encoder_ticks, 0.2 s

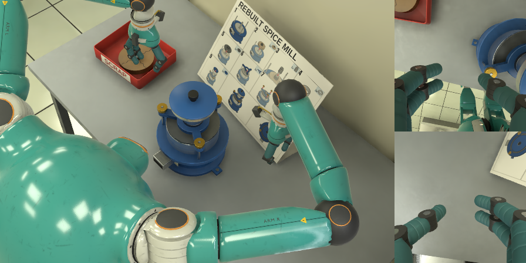R joints 78 69 -55 108 93 -98 53, 442 -245 202, 0 0 -100, 100 5 0, 37, tips 0 -27 145, 12 26 146, -12 27 147. L joints 118 67 -95 106 -67 81 -29, 434 176 268, 1 0 -100, 2 -100 0, 46, tips 0 32 145, 12 -31 147, -12 -30 146. Torso joints 480. Base. Camera -293 -529 1382, 46 34 -82, 60 -80 1
2936,2829,1425,3271,3109,937,2655,37,0,-27,145,12,26,146,-12,27,147,3392,2805,968,3259,1289,2970,1717,46,0,32,145,12,-31,147,-12,-30,146,480,0,0,2048

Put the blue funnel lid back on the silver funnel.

2936,2828,1424,3271,3109,936,2655,37,0,-27,145,12,27,146,-12,27,147,3364,2872,956,3271,1265,2968,1657,46,0,32,145,12,-31,146,-12,-31,146,480,0,0,2048
